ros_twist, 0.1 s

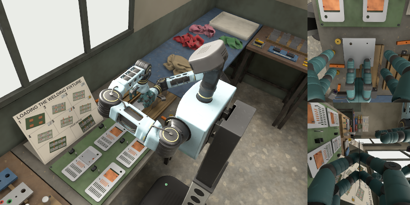R 402 -71 164, 0 100 0, 0 0 100, 0, tips 19 -4 130, 19 7 130, -19 7 130, -19 -4 130. L 402 -50 209, 0 0 -100, 100 0 0, 84, tips 19 50 131, 19 -50 131, -19 -49 131, -19 49 131. Base. Camera -126 741 1139, 35 -62 -70, -81 -57 10

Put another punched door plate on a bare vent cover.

right_twist: {linear: {x: 0.000, y: 0.000, z: 0.000}, angular: {x: 0.00, y: 0.00, z: 0.00}}
right_gripper: {position: 0.000}
right_thumb: {thumb_x: 0.000, thumb_y: 0.000, thumb_z: 0.000}
right_index: {index_x: 0.000, index_y: 0.000, index_z: 0.000}
right_middle: {middle_x: 0.000, middle_y: 0.000, middle_z: 0.000}
right_ring: {ring_x: 0.000, ring_y: 0.000, ring_z: 0.000}
left_twist: {linear: {x: -0.007, y: -0.007, z: -0.110}, angular: {x: -0.06, y: -0.06, z: 0.00}}
left_gripper: {position: 0.084}
left_thumb: {thumb_x: 0.000, thumb_y: 0.000, thumb_z: 0.000}
left_index: {index_x: 0.000, index_y: 0.000, index_z: 0.000}
left_middle: {middle_x: 0.000, middle_y: 0.000, middle_z: 0.000}
left_ring: {ring_x: 0.000, ring_y: 0.000, ring_z: 0.000}
cmd_vel: {linear: {x: 0.000, y: 0.000}, angular: {z: 0.00}}
